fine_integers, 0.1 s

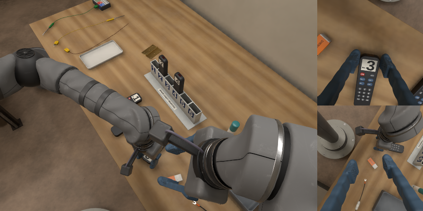R 462 -154 296, -8 44 -89, 85 50 17, 50. L 488 -31 24, 0 0 -100, -15 99 0, 40. Camera 354 -233 736, 37 38 -85, 70 -71 -2
46160,-15355,29566,-13520,-24580,-5171,4982,48774,-3121,2387,2411,-31279,-23,4043

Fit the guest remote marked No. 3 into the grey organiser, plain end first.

46134,-15346,29582,-13520,-24580,-5170,4982,48814,-3091,3237,2481,-31292,39,3059
